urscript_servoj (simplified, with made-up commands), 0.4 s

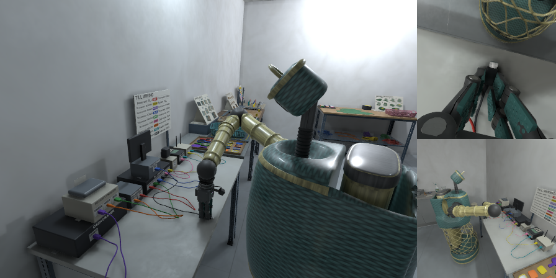R joints 107 28 72 138 -88 -72 -89, 423 14 818, 0 0 -100, -29 96 0, 16. Torso joints 520. Base. Camera -106 699 1474, 58 -76 -31, -79 -61 2
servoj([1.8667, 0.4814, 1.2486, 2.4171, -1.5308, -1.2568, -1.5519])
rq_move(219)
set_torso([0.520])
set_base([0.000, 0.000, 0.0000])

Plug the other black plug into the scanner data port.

servoj([1.8861, 0.3897, 1.3004, 2.3808, -1.4774, -1.2664, -1.3218])
rq_move(254)
set_torso([0.521])
set_base([0.000, 0.000, -0.0001])
